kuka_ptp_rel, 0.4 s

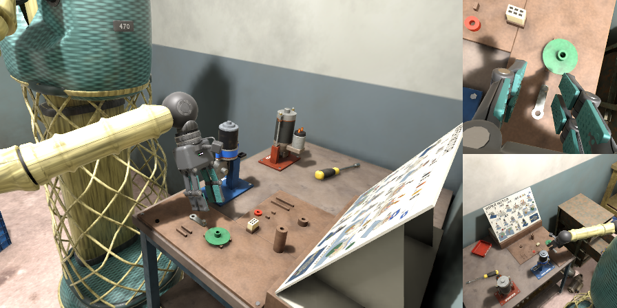R joints 34 34 114 125 20 96 70, 581 -37 69, 44 -1 -90, 0 -100 1, 44. Torso joints 820. Base. Camera 1003 -466 490, -57 69 -43, 75 66 6

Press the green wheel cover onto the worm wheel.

PTP_REL {A1 6.73, A2 -1.02, A3 2.94, A4 -11.56, A5 22.95, A6 2.25, A7 -5.62}
